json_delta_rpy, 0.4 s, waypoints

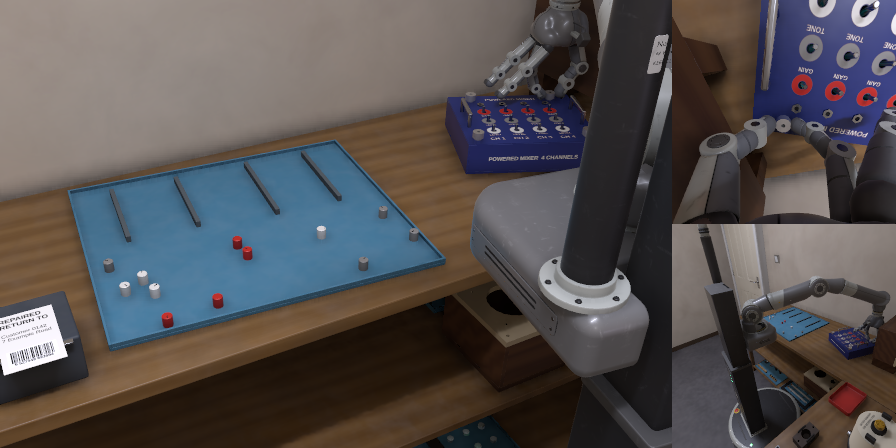R 733 -335 893, 0 1 -100, 14 99 0, 18, tips 0 -23 177, 30 124 158, 0 19 179, -30 125 157. Base. Camera -567 599 1549, 79 -28 -55, -33 -94 0

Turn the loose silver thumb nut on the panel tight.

{"arm": {"position": {"x": 0.3, "y": -0.1, "z": -0.5}, "rotation": {"roll": 0.0, "pitch": 0.1, "yaw": -4.7}, "grip": 0.00, "thumb": {"thumb_x": 0.0, "thumb_y": 34.5, "thumb_z": -17.4}, "index": {"index_x": 0.0, "index_y": -10.8, "index_z": 8.7}, "middle": {"middle_x": 0.0, "middle_y": -45.1, "middle_z": -28.0}, "ring": {"ring_x": 0.0, "ring_y": -10.2, "ring_z": 8.3}}}
